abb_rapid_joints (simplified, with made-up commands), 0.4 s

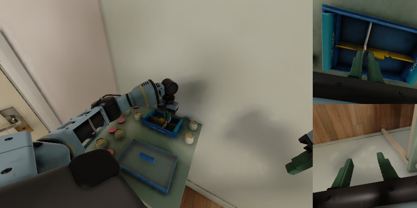R joints 125 33 -76 103 95 -102 57, 496 -128 542, 14 4 -99, -24 97 0, 50. L joints 100 43 -63 77 75 -102 39, 594 336 388, 0 0 -100, -16 99 0, 11. Torso joints 406. Base. Head 41 32. Camera 181 59 802, 64 56 -53, 66 -75 0
T_ROB_R: MoveAbsJ [125.4,32.8,-76.3,103.4,94.7,-101.6,57.4], v10, fine, tool0;
T_ROB_R: g_MoveTo 49.8;
T_ROB_L: MoveAbsJ [99.8,43.2,-63.5,77.2,74.5,-101.6,39.1], v10, fine, tool0;
T_ROB_L: g_MoveTo 10.7;
Set_torso [405.8];
Set_base [0.0,0.0,0.0];
Set_head [41.3,32.1];

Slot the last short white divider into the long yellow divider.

T_ROB_L: MoveAbsJ [100.1,53.5,-62.8,82.6,76.8,-100.1,30.9], v200, fine, tool0;
T_ROB_L: g_MoveTo 17.7;
Set_base [0.2,0.0,0.0];
